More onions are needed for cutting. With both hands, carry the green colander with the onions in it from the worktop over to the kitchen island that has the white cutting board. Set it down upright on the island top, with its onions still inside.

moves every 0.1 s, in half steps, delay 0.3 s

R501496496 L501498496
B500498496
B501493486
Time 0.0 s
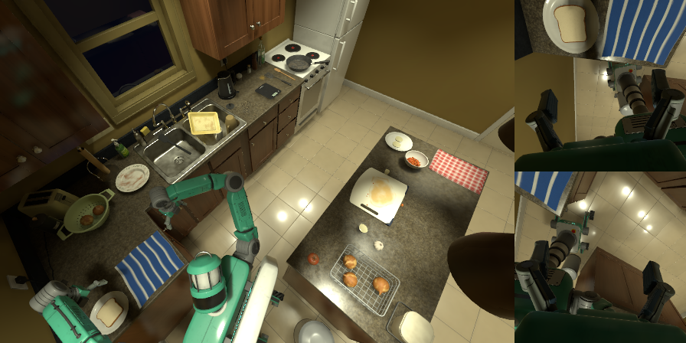C556 R388754353500600499538501593116e460728387 L316755262500600500538500593116e386712214

B503486471
B504478457
B504472445
B504467435
R510500509 B505464427
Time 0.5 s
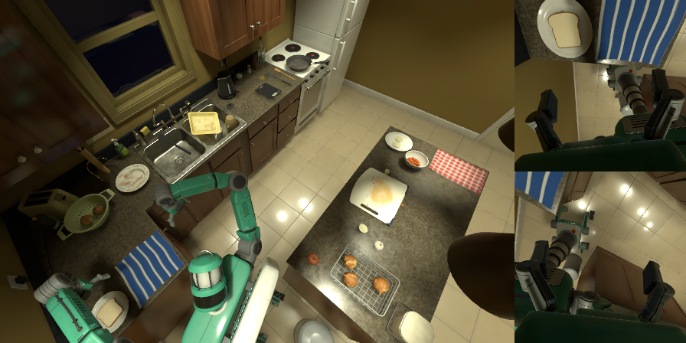C556 R393754358500600500543500590116e466728389 L316755271500600500543499590116e384712219

B505462423
B504462422
B504464425
L502496492 B504466430
B504470438
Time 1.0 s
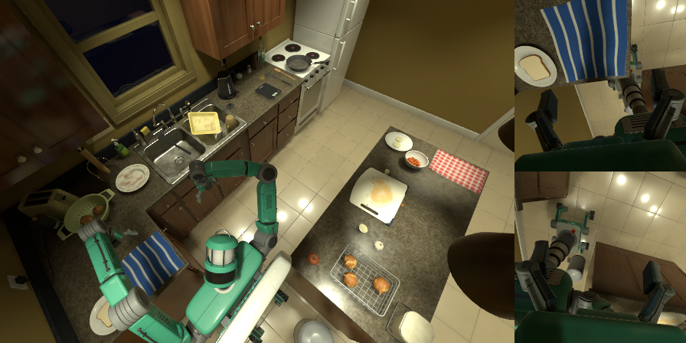C556 R428754389500600499564501577116e503729399 L332755324500600499564500577116e384712253

B504475449
B503482462
B502489477
B502496490
R492494490 B510500495
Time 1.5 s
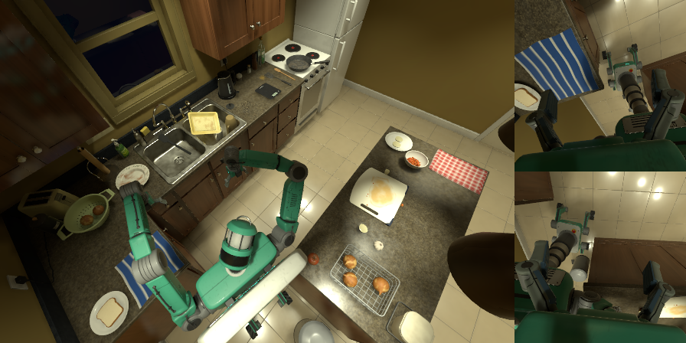C556 R464754407499600499579501561116e540728399 L356755364500600499579501561116e390712285

B523501493
B538501489
B550501485
B559501482
B563501481
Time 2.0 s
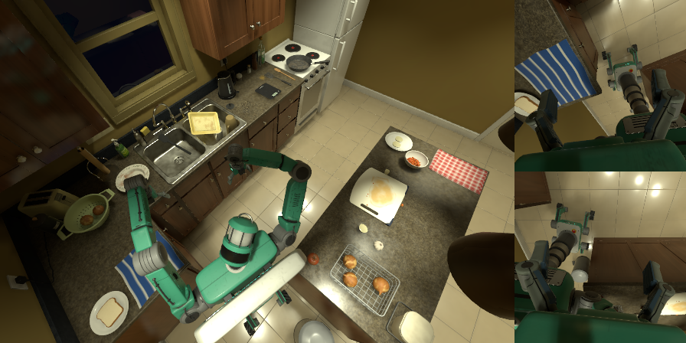C556 R465753410500600500582500558116e544728400 L355754373500600500582500558116e389711294

B562502481
B557502482
B549502485
B537501489
B522501493
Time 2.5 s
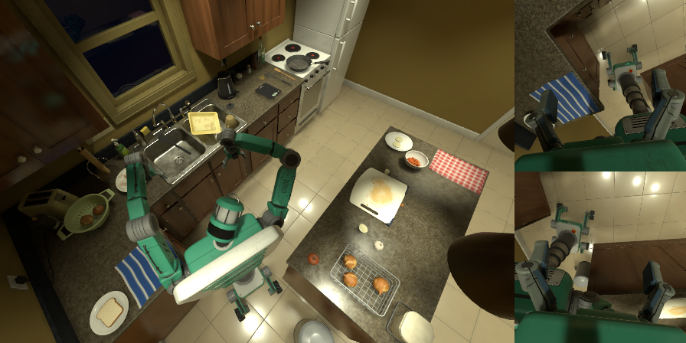C556 R455754437500600499585501552116e535729420 L343755407500600499585500552116e373712323

B510500499
B508497509
B516494523
B527490537
B537487549
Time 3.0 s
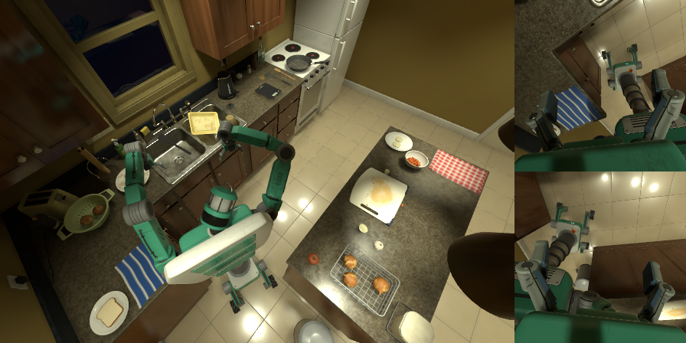C556 R451754448500600499587501550116e529728430 L338755420500600500587500550116e364711339

B545484559
B553483568
B558482575
B561482579
B561482580
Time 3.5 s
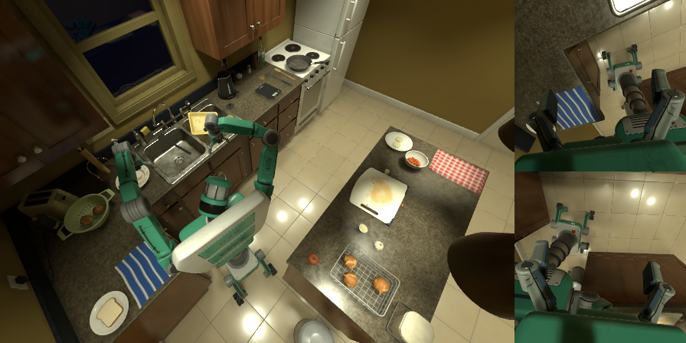C556 R428754466500600499577501563116e511729457 L321755420500600500577500563116e360712344

B561482579
B557482574
B552484567
B545486559
B536488548
